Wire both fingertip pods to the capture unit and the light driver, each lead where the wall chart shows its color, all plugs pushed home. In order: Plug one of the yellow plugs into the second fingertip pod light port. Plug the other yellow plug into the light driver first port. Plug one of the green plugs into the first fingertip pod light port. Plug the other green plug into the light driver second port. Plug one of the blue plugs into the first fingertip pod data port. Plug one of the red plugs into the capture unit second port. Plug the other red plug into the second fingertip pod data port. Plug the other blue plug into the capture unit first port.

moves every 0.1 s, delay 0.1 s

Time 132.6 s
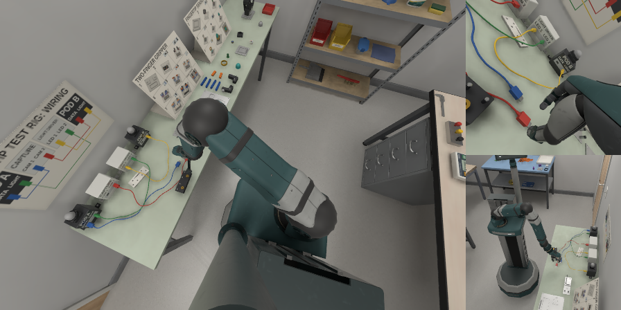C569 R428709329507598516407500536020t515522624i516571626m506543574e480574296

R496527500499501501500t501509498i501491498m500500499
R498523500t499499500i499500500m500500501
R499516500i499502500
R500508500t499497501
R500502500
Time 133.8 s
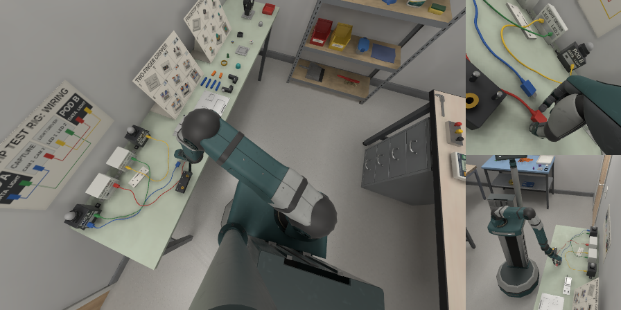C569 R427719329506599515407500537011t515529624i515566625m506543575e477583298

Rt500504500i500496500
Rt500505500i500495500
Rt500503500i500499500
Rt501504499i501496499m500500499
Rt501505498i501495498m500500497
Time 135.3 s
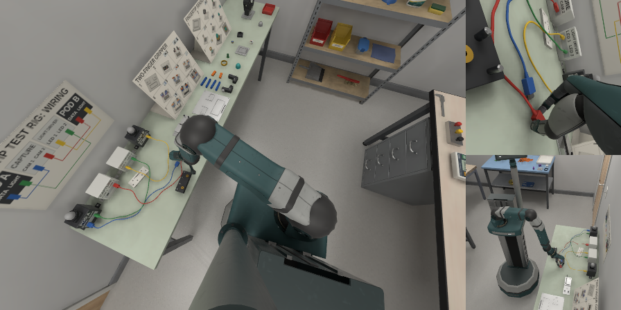C569 R419719335498585552400500496006t514532624i515562625m507544567e473589297

R502505497518487502500
R502505497515491502500
R502504498510494501500
hold
R501502499501499500500
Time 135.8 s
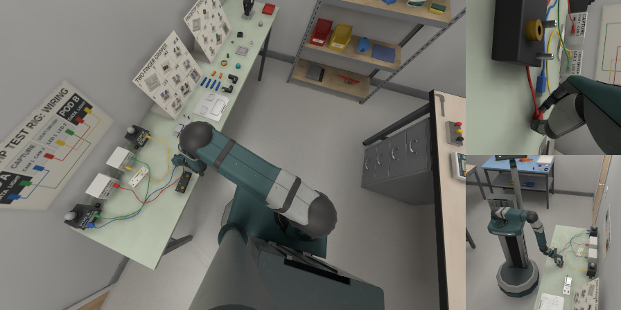C569 R419719335484569571402500478005t514532624i515562625m507544567e472594296

hold
R501502500
Rt502507499i501494499
Rt503513496i502487496
Rt504522492i504479492
R500496500t504525489i505475489m500501498
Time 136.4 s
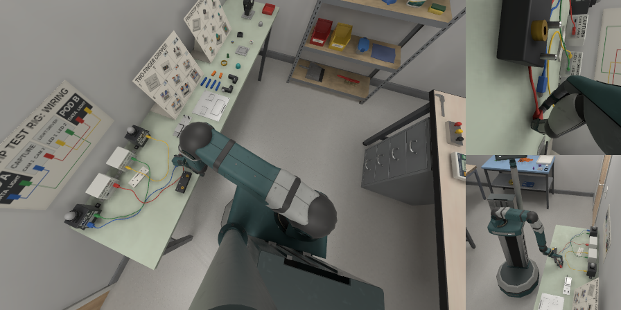C569 R419719335484568571403500478004t515534624i515561625m507544567e472595296

R499488501i505474489
R495476499t503523491i505475490m500501497
R493466493499499500500t502516495i503482494
R492461482498497499500t501510497i502488496m500500498
R491461470498495499500t501513496i502486495
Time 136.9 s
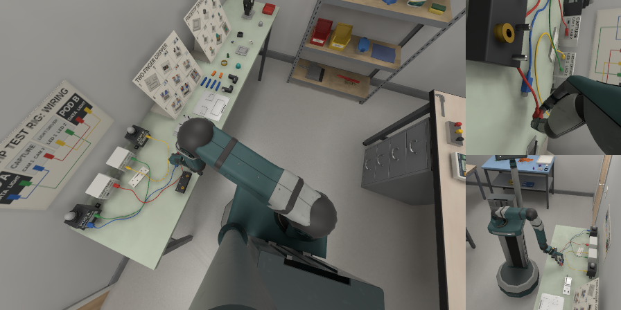C569 R417708332483569570403500476004t516534624i515561625m507545563e474582292

R491466458498493499500t502517494i503484494
R491473451497492499500t502520493i503481493
R493480447497492499500t502522492i504478492
R493486445497491499500t503525490i505476490
R494491448497492499500t503526490i505475489
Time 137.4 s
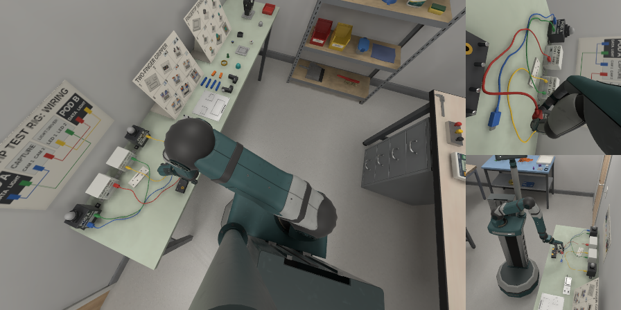C569 R413693308475572564407500463005t515533624i516561626m507545563e474567277

R495494454497492499500
R497498463498494499500
R498499474498496499500t503525490i505476490
R499500484499497500500t502518494i503483494
Rt501512496i502488496
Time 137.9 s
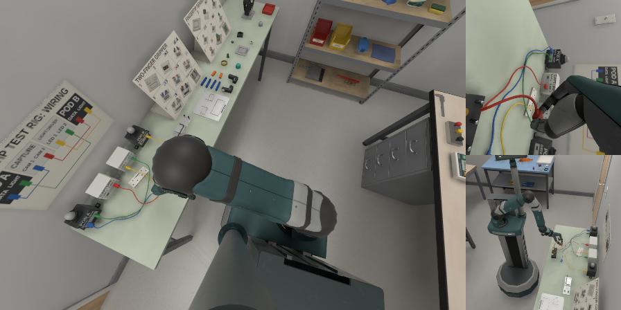C569 R411691289469575558412500453005t515533624i515561625m507545562e474564269

hold
hold
hold
B504500503
B511500507
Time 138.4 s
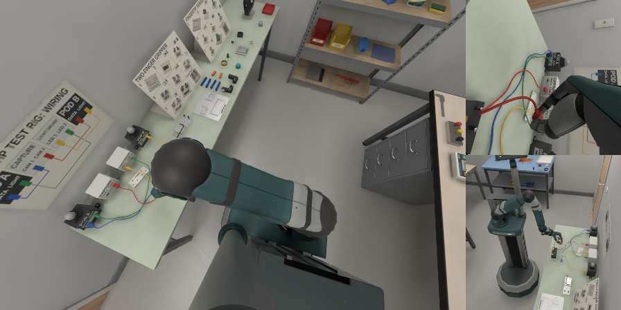C569 R411691288469575558412500452005t515533624i515561625m507545562e474564269

B518500511
B524500515
B531500519
B537501524
R500500500 B543501528
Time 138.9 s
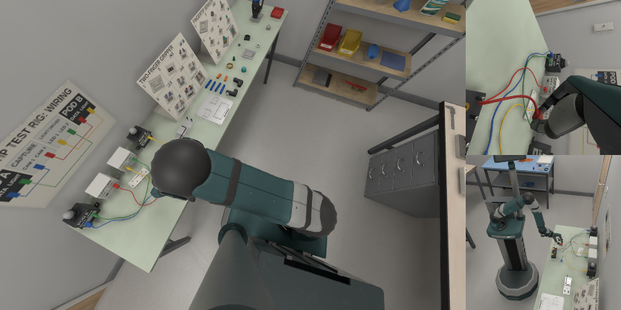C569 R411691288469575558412500452005t515533624i515561625m507545562e474564269

B548501530
B553501534
B557502539
B562502542
R500500500 B565503542
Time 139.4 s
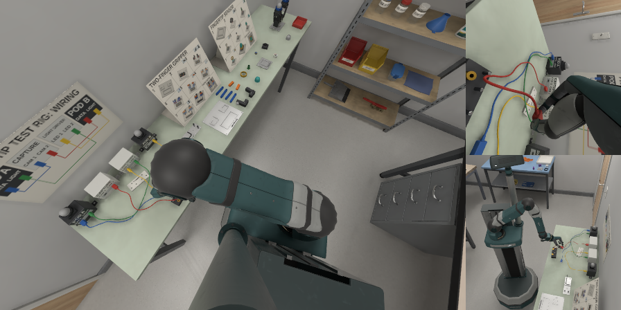C569 R411691288468575558412500452005t515533624i515561625m507545562e474564269

B569503545
B571503546
B573503547
B574503548
B575503549
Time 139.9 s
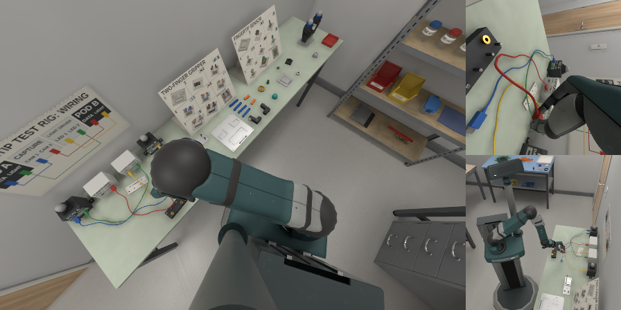C569 R411691288468575558412500452005t515533624i515561625m507545562e473564269

B574504549
B574504549
B571503545
B569503543
B568503544
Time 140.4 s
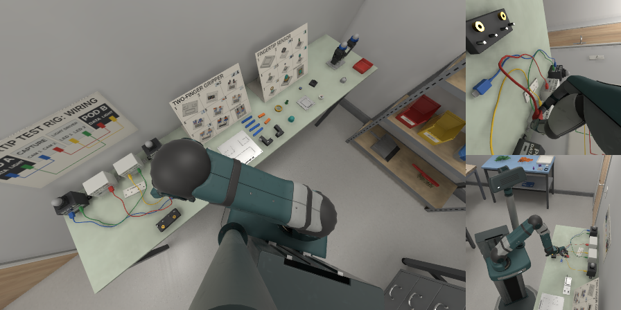C569 R411691288468575558412500452005t515533624i515561625m507545562e473564268

B565503542
B560503539
B556502536
B552502532
B546502529
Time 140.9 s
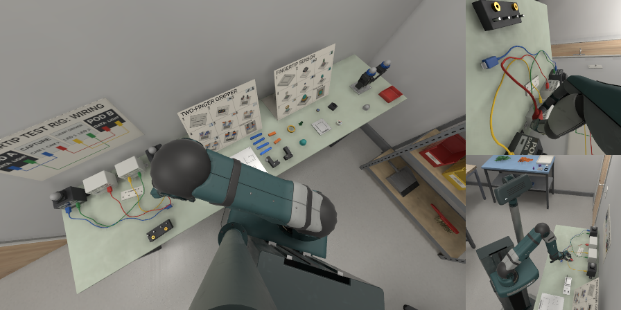C569 R411691288468575558412500452005t515533624i515561625m507545562e473564268

B540502526
B534501521
B528501517
R501500501 B522501513
B515501509
